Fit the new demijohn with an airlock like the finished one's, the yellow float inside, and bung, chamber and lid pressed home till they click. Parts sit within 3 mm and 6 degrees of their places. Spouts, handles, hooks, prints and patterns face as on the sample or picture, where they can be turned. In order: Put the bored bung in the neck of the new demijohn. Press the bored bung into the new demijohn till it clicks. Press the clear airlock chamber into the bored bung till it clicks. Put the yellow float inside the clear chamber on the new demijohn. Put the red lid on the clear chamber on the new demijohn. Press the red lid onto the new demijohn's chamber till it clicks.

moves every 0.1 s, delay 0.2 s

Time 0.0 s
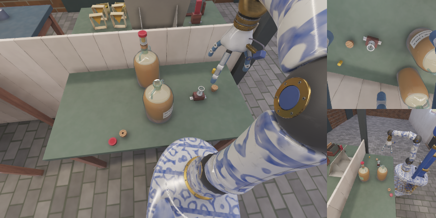C560 R556588347500600501401500510142t500418647i571541647m429541647e543527267

hold
R500497500
R500491500e500491500
R500483500e500482500
R500476500e500478500
R500474500e500479500
R500477500e500479500
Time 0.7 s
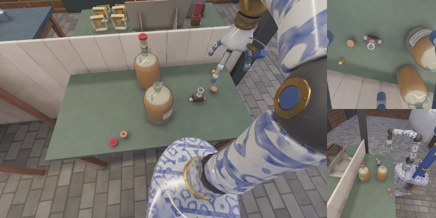C560 R556587347500600501401500510142t500418647i571541647m429541647e543528267

R500479500e500479500
R500480500e500479500
R500482500e500479500
R500488500e500481500
hold
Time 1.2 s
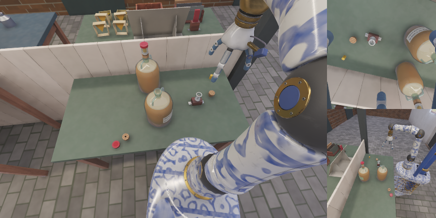C560 R556587347500600501401500510142t500418647i571541647m429541647e543527267

hold
hold
hold
hold
R494503498t500504500i496498500m504498500
R486508495500499500500t500510500i492495500m508495500
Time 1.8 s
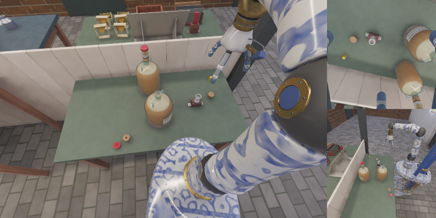C560 R556588347500600501401500510142t500418647i571541647m429541647e543527267

R476513490500498500500t500512500i490494500m510494500
R468517487500498500500t500510500i491495500m509495500
R462522485500497500500t500507500i491495500m509495500
R458525483500496500500t500506500i491495500m509495500
R457525481500495501500t500505500i491495500m509495500
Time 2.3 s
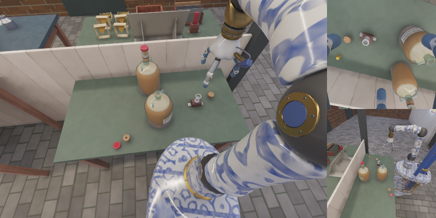C560 R546594343500600501400500508123t500430647i560535647m440535647e542526262

R457525480500494501500t500506500i491495500m509495500
R458526480500494500500t500507500i491495500m509495500
R458526480500494500500t500508500i491494500m510495500
R458526479499494501500t500508500i490494500m510494500
R458526479499494501500t500508500i491495500m509495500
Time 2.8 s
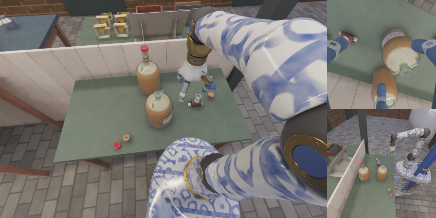C560 R523608333501600501400501498098t500439647i548528647m452528647e540526256

R458527480500494501500t500508500i496498500m504497500
R458527481500493501500t500508500i497498500m503498500
R458528482500493501500
R458530484500493501500t500505499i490494498m510494498
R458531486500493501500t500502500i499500500m501499500
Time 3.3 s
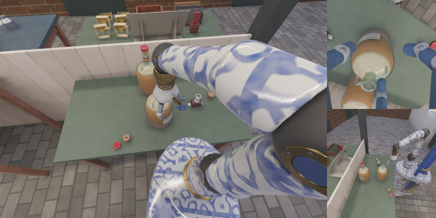C560 R500623322501600501401501486074t500452647i538522647m462522647e538526259

R458531487499493501500t500504499i497498499m503498499
R459533490499493501500t500502500i504502500m496502500
R459534493500493501500t500502500m497502500
R460536495500494501500
R460537497500494501500
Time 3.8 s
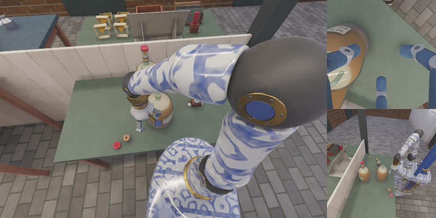C560 R478640314501600500404501474063t500458646i534519646m467519646e530529277

R462540501501494501500
R466541503501495501500
R471541504501496501500
R477538505501496501500
R485531504500497501500
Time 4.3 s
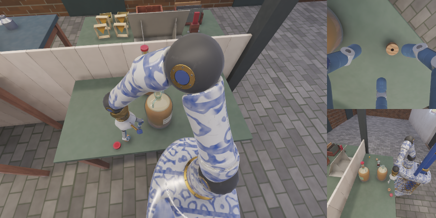C560 R455663312501600500407500462067t500458647i536520646m464521646e508544298

R492522504
R497511503501499500500
R500503501
hold
hold
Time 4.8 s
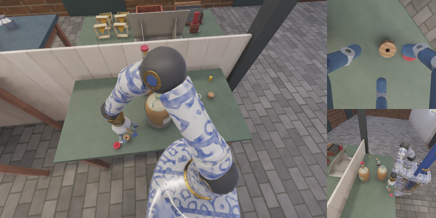C560 R449675314500600500409500459067t500458647i536520646m464521646e501551303

hold
hold
R495508500
R489516500
R487519499
R489519499
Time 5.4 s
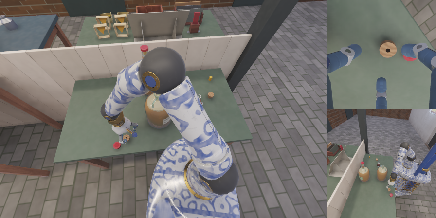C560 R449677314500600500409500459067t500458647i536520646m464521646e499552303

R493519499
R498517500
R500513500
R500508500
R500504500
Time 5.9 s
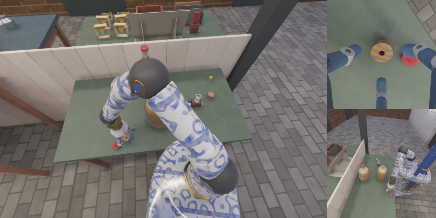C560 R444687313501600500409500459067t500458647i536520646m464521646e492560305

hold
hold
hold
R501504499t500505500i496498500m504498500
R502507499
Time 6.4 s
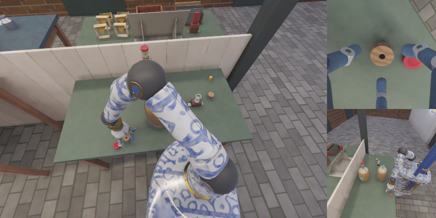C560 R444689313500600500409500459067t500458647i536520646m464521646e491561305

R502509499t500505500m504498500
R501509500t500505500i496498500m504498500
R501507500t500505500i496498500m504498500
R500505500t500505500m504497500
Rt500505500i496498500m504497500
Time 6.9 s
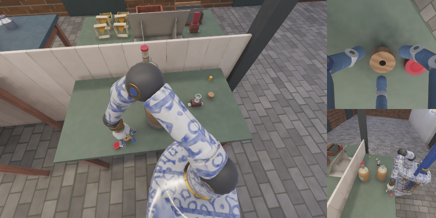C560 R445693313500600500409500459056t500465647i532518646m468518647e489564306

Rt500505500i496498500m504498500
Rt500505500m504498500
Rt500505500i496498500m504498500
Rt500505500m504498500
Rt500505500i497498500m504498500
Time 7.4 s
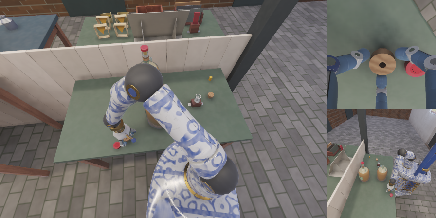C560 R444694313500600500409500459042t500473647i527515646m474515646e489564306

Rt500505500i497498500m504498500
Rt500501500i496498500m500499500
Rt500509496i489494496m511493495
Rt500518491i478487488m523486487
Rt500525486i470482481m532482479
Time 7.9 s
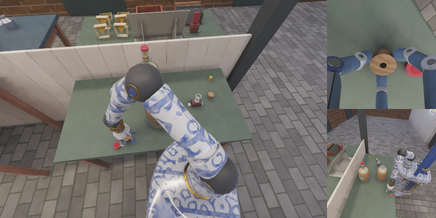C560 R444694313500600500409500459034t500477647i523514647m477513647e489564306

Rm531483480
R501499500i471484482
R501492500
R501483501t500522488
R502472504
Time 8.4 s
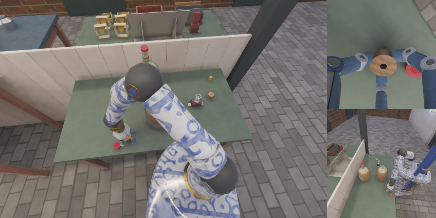C560 R445694313500600500409500459031t500480645i522513646m478512646e489564306

R505463508
R509456513
R511453518
R512452521
R513452523
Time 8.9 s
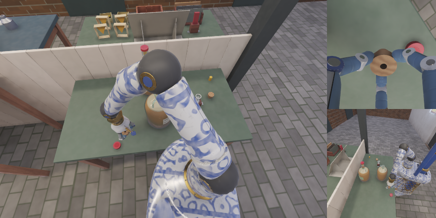C560 R448675318500600500409500459031t500480645i522513646m478512646e499554304

R514452523
R516453522
R517453522
R518454522
R521455521499500500500
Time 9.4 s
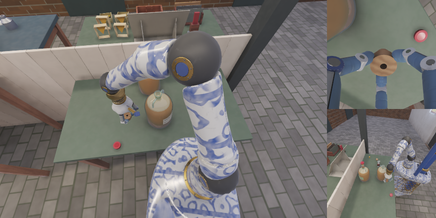C560 R456649329500600501409500459031t500480645i522513646m478512646e515542301

R524456520
R527457520
R531460520t500522489m531484481
R537466519
R541472517
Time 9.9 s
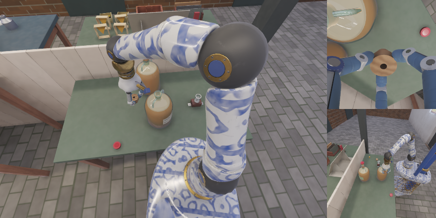C560 R468625340500600500409500459031t500480645i522513646m478512646e527535294

R543482515
R541493513
R531503509
R520508505
R509506501
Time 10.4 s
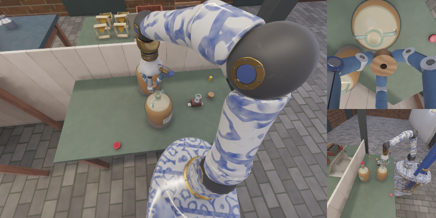C560 R490615349500600500409500459031t500480645i522513646m478513646e535531286

R503502500
hold
hold
R500505501
R500510501
R501513501
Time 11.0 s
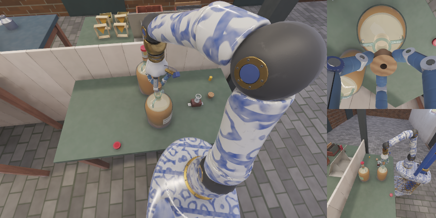C560 R494617349500600500409500459031t500480645i522513646m478513646e536531285

R501513501
R501512500
R500512500
R500512500
R500512500
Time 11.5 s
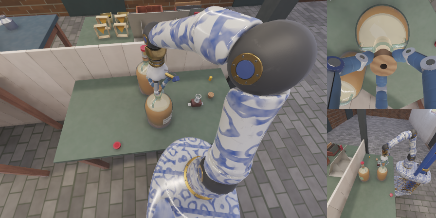C560 R494624350500600500409500459031t500480645i522513646m478513646e536532289

R500511499t500521489i470484481m532485481
R500510500
R500510500
R500510499
R500511499
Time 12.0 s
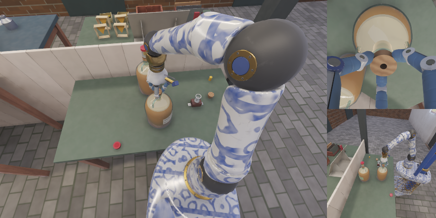C560 R494631350500600500409500459031t500480645i522513645m478513646e536533291

R500514500t500523488i472483483m530483482
R500515500
R500513499
R500513499
R500512499499500500500
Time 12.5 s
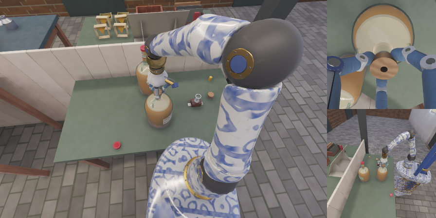C560 R494632351500600501409500459030t500480645i523510645m479513645e536533292

hold
hold
R500508499
R500504499
R500500499
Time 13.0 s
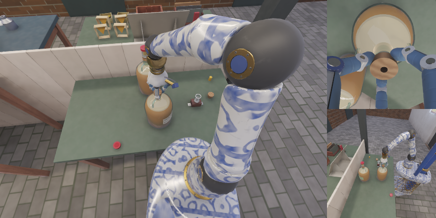C560 R494632351500600501409500459030t500481645i523510645m479513645e536533292

R500498499
R500498499
hold
hold
hold
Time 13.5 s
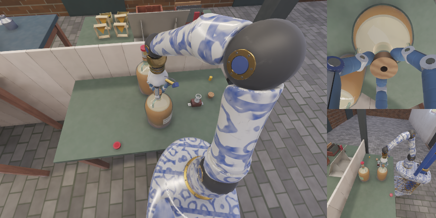C560 R494632350500600500409500459030t500480645i523510645m478512646e536533291

Rt500511495i484493493m516491493
R500501499t500499500i499500500m501500500
Ri501500500m499500500
Rt500499500i501501500m499501500
R499500499t500499500i501501500m499501500
R498498499t500498500i502501500m499501500
R498493499t500497500i503501500m498502500
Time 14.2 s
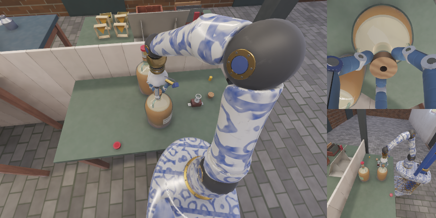C560 R494632350500600500409500459035t500478645i525511646m476513646e536533291

R499488499t500498499i501500499
R500491500i499500500m500501500
hold
Rt500498500i499500500
Rt500497501i500502501m499500500
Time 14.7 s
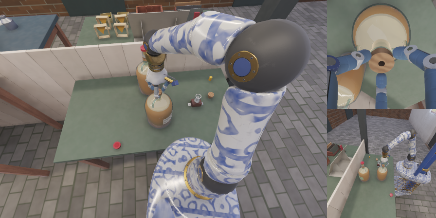C560 R493628350500600500409500459040t500474645i526512645m474515646e536532290

Rt500499502i498502501m502499500
Rt500501501i497501501m504498500
Rt500503501i496499501
Rt500504500i496498500m504498500
Rt500504500i496498500m499500500
Rt500501500i498499500m501499500
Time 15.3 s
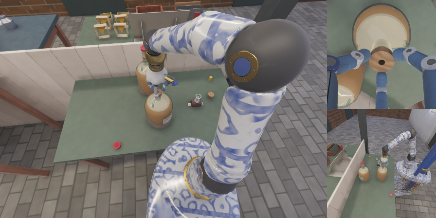C560 R493628350500600500409500459037t500474646i523513647m477514646e536532290

Rt500509496i486492494m513492494
Rt500518491i476486486m525486486
Rm524487488
Rt500516493i478488488m522489489
Rt500510496i482491491m518491492
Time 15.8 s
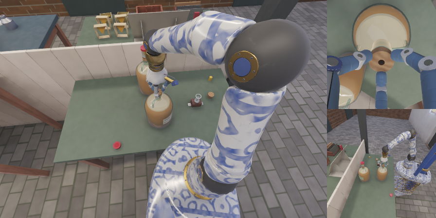C560 R493628350500600500409500459026t500480644i519510645m480510645e536532289

Rt500511495i481490490m518490491
Rt500512495i481489489m519489490
R501504500t500513494i480489488m520489489
R501506500i478489487m522489488
R501508500t500514493i477489487
R501511500t500515492i476488486m523488486
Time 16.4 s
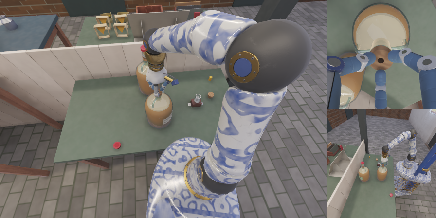C560 R493627350500600500409500459025t500481644i519509645m480510645e536532289

R501513500t500516492i475488485m524488486
R501514500t500516491i474487484m525487485
R502515500t500517491m526486484
Rt500518490i473486482m527486483
hold
hold
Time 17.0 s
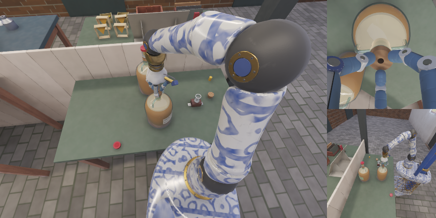C560 R493628350499600501409500459025t500481644i519509644m480510644e536532290

R501517500
R501519500
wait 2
R502511500
R502504500
R502500500
R501497500
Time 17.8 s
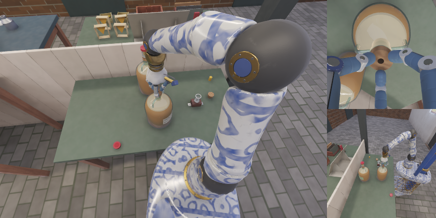C560 R493628350499600501409500459025t500481644i519509644m480510644e536532289

R501497500
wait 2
Rt500515492i476488485m524488486
Rt500500498i492497495m508497495
Rt500482502i512509501m489508501
Rt500477503i519513502m482512502
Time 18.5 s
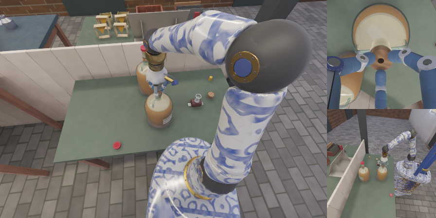C560 R493628349500600500409500459025t500481644i519509645m480510645e536532289

Rt500476503i522514502m479513502
Rt500488501i513508501m487508501
Rm495503500
hold
hold
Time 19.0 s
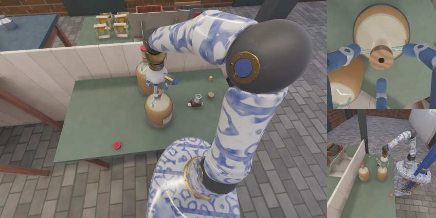C560 R493627350500600500409500459072t500456646i538522646m462522646e536532289

hold
R501496500
R501489500
R508484503500501500500
R520485509500502500500
R533492515500502500500
R543503517500503500500
